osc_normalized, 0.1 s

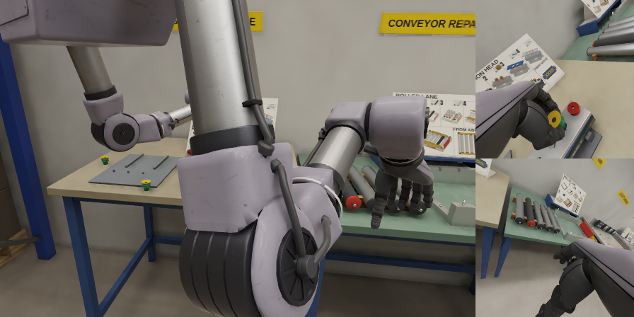R 400 -340 167, 0 0 -100, 100 0 0, 96, tips 15 -12 123, 26 105 124, 5 106 125, -16 106 122, -40 102 103. L 530 295 124, 3 -3 -100, -96 -27 -2, 21, tips 14 -29 124, 22 -65 126, 5 -65 125, -12 -43 56, -28 -40 51. Base. Camera -162 -480 444, 67 66 -33, 71 -70 2

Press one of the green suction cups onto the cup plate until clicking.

[0.000, 0.000, 0.000, 0.000, 0.000, 0.000, -1.00, 0.000, 0.000, 0.000, 0.000, 0.000, 0.000, 0.000, 0.000, 0.000, 0.000, 0.000, 0.000, 0.000, 0.000, 0.000, -0.001, -0.001, -0.005, 0.000, 0.000, 0.000, 0.87, 0.000, 0.000, 0.000, 0.000, 0.000, 0.000, 0.000, 0.000, 0.000, 0.000, 0.000, 0.000, 0.000, 0.000, 0.000, 0.000, 0.000, 0.000]
